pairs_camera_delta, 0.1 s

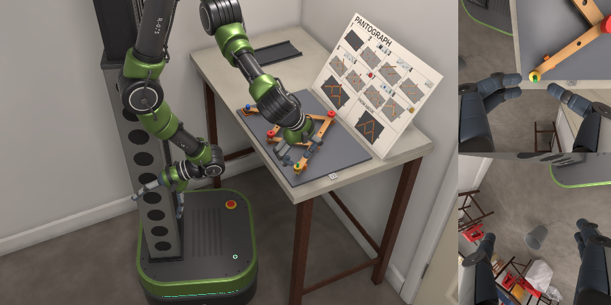R -220 162 1518, -48 72 49, 87 36 33, 126, tips 0 -75 146, 12 74 147, -12 74 147. L 197 22 1411, 6 72 69, 95 -26 20, 36, tips 0 27 129, 12 -26 131, -12 -26 131. Base. Camera 1869, -4 -73 -69

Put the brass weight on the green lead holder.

R: position x=+0 y=+0 z=+0 | L: position x=-40 y=-36 z=-31 rotation rx=+0.1 ry=+0.0 rz=+0.0 grip=+14 thumb thumb_x=+0 thumb_y=+7 thumb_z=+1 index index_x=+0 index_y=-6 index_z=+1 middle middle_x=+0 middle_y=-7 middle_z=+1 | base forward=+0 left=+0 turn_left=+0.0
